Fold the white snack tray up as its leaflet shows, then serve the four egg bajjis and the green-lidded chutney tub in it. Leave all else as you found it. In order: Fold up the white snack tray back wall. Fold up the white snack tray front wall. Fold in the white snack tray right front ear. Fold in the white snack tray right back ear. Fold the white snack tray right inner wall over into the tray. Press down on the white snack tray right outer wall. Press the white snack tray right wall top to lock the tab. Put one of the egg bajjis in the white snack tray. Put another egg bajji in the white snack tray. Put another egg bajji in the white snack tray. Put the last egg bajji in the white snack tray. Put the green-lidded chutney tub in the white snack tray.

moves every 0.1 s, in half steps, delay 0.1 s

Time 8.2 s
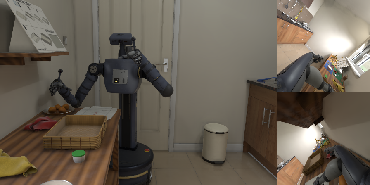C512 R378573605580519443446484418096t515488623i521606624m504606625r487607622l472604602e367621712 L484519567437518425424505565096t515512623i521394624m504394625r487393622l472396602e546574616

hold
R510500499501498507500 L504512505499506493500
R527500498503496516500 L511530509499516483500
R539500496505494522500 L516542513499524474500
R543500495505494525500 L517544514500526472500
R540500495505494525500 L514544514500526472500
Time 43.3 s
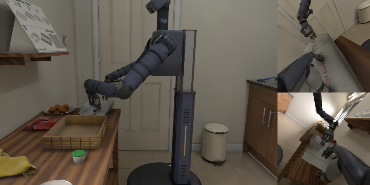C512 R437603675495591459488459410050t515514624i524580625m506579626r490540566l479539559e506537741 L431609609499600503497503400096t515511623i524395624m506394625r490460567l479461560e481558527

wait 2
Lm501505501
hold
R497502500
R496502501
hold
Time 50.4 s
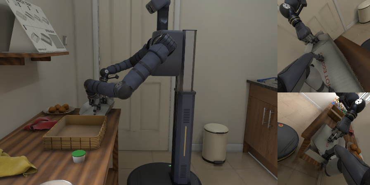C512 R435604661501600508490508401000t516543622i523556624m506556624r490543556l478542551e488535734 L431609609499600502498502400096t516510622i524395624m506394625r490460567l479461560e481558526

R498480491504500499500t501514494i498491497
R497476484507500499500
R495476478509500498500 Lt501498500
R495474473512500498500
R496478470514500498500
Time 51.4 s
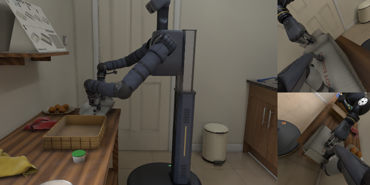C512 R434595650502597526490526404000t516543622i523555625m507555625r490543556l478542551e476534726 L431609609499600503498503400096t516510622i524395624m506393625r490460567l479461560e481558526

R497496497
hold
hold
hold
R500496513486498502500t500508497i498495498m500496498
R502492527471498503500t500500499i499500500m500499500
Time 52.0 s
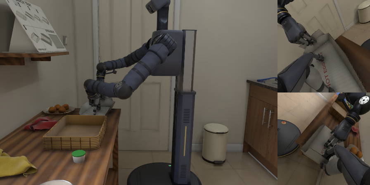C512 R434595649503596527490527404000t516543622i524555625m507555625r490543556l478542551e475534725 L431609609499600503498503400096t516510622i524395624m507393625r490460567l479461560e481558526

R502488537466500503500t500499500i500501500m500502500
R504484539463500502500t500498500i501503500m500503500
R503480544463500502500t500497500i501504500m500504500
R503478547464500501500t500491501i500508500m500508500r500499502l500499501
R503482547466500503500t500488501i500509500m500509500r500497503l500499504 Lm500504501
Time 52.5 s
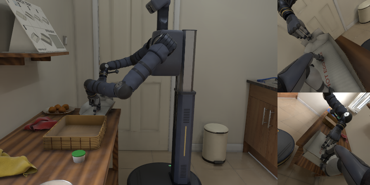C512 R435591657499600496490496401003t516540623i524558625m507559625r490543556l478542551e490531737 L431609609499600503498503400096t516510622i524395624m507393625r490460567l479461560e481558526

R504490546466500503500t499490501r500498506l500499503
R503500544464500501500t499493501r500499504l501499505
R502512540463500502500l500500503
R500524534463500502500r500500502l500500503
R500536528466500503500r500500502
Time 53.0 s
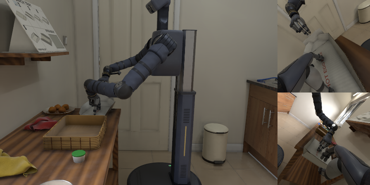C512 R436589668496593464491464407026t515527624i524567625m507567625r490540562l478540557e502529743 L431609609499600503497503400096t516510622i524395624m506393625r490460567l479461560e481558527

R501548517466500503500r500500502
R500552506467500504500i499501500r500500502l501500501
R498534488478500502500r500500502
R496510470r500500502e500534482
R492490457502500499500l500499501e503522487
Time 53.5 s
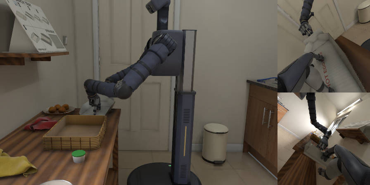C512 R436598670493579439492438422027t515526624i524568625m507567625r490540565l479540559e505542738 L431609609499600503497502400096t516510622i524395624m506393625r490460567l479461560e481558526

R494480450504500499500
R494482450507500499500 Lm501504502
R494488453510500499500
R492496457510500499500m499501501
R493504464510500499500i500500501
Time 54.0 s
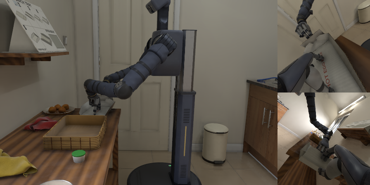C512 R435595658494582442492442419027t515526624i523568625m507567625r490540566l478539560e503544736 L431609609499600503497503400096t516510622i524395624m506393625r490460567l479461560e481558526

R496508470516500497500
R497510474525500495500
R496512480531500497500i501500500m500500499
R497514484536500496500
R497514484537500495500m501499500
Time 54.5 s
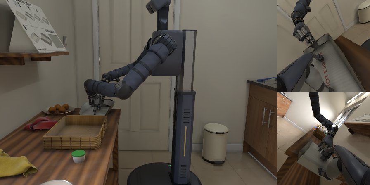C512 R434596650496591459491458410027t515526624i524568626m506569625r490540566l478539560e497542735 L431609609499600503498503400096t516510622i524395624m506393625r490460567l479461560e481558526

R497512484536500496500
R498512486536500496500
R499512493534500497500i499498500e460482487 Lt502498501
R500508506526498497500m500500501 Lm501505501
R500508516519500497500i499497500
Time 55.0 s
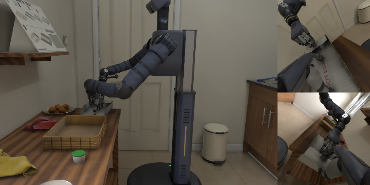C512 R434598647498599490489489401027t515526624i525569626m507568625r490540566l478539560e486537732 L431609609499600503498503400096t515510622i524395624m506393625r490460567l479461560e481558527

R500510521513500497500i499497499 Lt502498500
R501508523509500498500i499497499
R501502520
R501496510i500499500
R498498494499500498500i500501500m499495499
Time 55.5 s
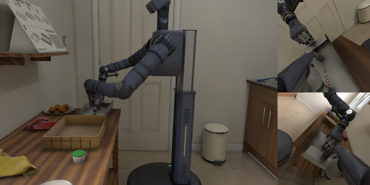C512 R434597651499600499490499401028t515526624i523566625m507572626r490540566l478539560e485534733 L431609609499600502498502400096t516510622i524395624m506393625r490460567l479461560e481558527

R496504480494500500500m499497500
R495512478494500500500i501502500
R496516483i501502501m500501500
R498520488502498499500
R499522496504500499500m500504501
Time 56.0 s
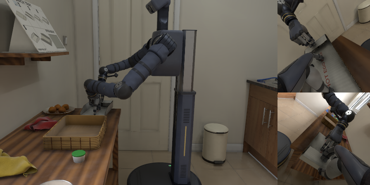C512 R434598647499600496489496401025t515526625i524568625m506564624r490540566l478539560e484536731 L431609609499600502497502400096t516510622i524395624m506393625r490460567l479461560e481558527

R499516498m501505502
R500508500502500499500
Rm501503502 Lm501506502
hold
Rm500501501
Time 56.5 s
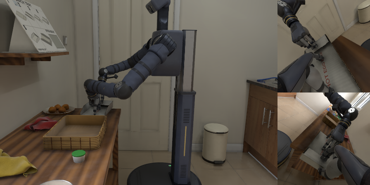C512 R434600646500600498489498401028t515526625i524568626m507569626r490540566l478539560e483537730 L431609609499600502497502400096t516510622i524395624m507393625r490460567l479461560e481558527

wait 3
Rm500499500
R497504500i500499500
R499510498507500502500m500498499 Lm500506503
R499514498514500507500
R500520500517498514500
R501524502520498517500m499499500 Lm500506502
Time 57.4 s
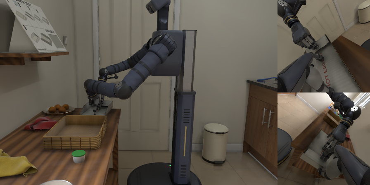C512 R434602646497600503490503401026t515526624i524567626m507567625r490540566l478539560e483537729 L431609609499600503497503400096t516510622i524395624m506394626r490460567l479461560e481558526

R501526502517500514500
R500522503512500511500t500505500i500498500m500501500 Lm500506501
R498514507
R499508508t500505500
R498504507t500505500
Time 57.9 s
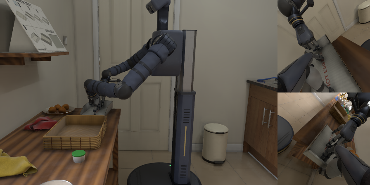C512 R434607647486598515489514402023t515529625i524567626m506568625r490540566l478539560e482539728 L431609609499600503497503400096t516510622i524395624m506394626r490460567l479461560e481558526

Rt500505500
R498504504t500505500 Lm501506501
Rt500504500
Rt500505500
Rt501509497i499491498m500495499r500500499
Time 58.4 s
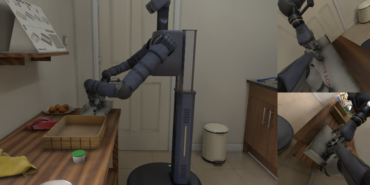C512 R434607648486598515489513401018t515536625i524568626m506568625r490540566l478539560e483538729 L431609609499600502497502400096t516510622i524395624m506393625r490460567l479461560e481558527

Rt503525488i497483494m499487495r500500497l501500498
R498504504499498498500t505538477i496475490m499481491
R498500504494498500500t506540475i496475490m499481491r500500497l501500497
R498498501486500502500t506537477i497478492r500500497
R499496498474500503500t506533480i498483494m500489496r500500497l501500497
